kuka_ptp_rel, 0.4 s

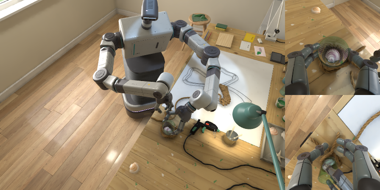R joints 110 21 -70 73 -103 103 137, 702 -51 54, 6 0 -100, -5 100 0, 20, tips 0 -19 146, 12 18 146, -12 18 146. L joints 113 17 -91 51 -51 57 -149, 819 -63 62, 13 -72 -68, -99 -17 0, 66, tips 0 43 145, 12 -39 146, -12 -40 146. Torso joints 54. Camera 1262 -301 945, -62 14 -77, 26 96 -4

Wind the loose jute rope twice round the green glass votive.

R: PTP_REL {A1 0.26, A2 2.08, A3 -0.31, A4 -0.38, A5 1.57, A6 0.36, A7 -18.46}
R: GRIP(21.1)
L: GRIP(50.6)
